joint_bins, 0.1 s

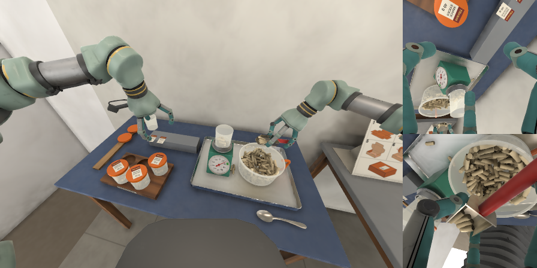R joints 101 56 -101 82 -88 89 -20, 552 -310 974, 8 44 -90, -95 -24 -20, 89, tips 0 -11 147, 68 41 144, -54 42 145. L joints 112 40 -92 107 -117 106 79, 516 169 1069, 26 -6 -96, 69 71 14, 97, tips 0 56 147, 49 -28 147, -49 -28 147. Torso joints 324. Base. Head 0 40. Camera 111 -2 1368, 76 0 -65, 0 -100 0

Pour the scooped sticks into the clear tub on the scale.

129 118 129 122 129 131 127 133 128 128 128 128 128 128 128 128 128 128 128 128 128 128 128 128 175 128 128 128 128 128 128 128 128 128 128 128 128 128 128 128
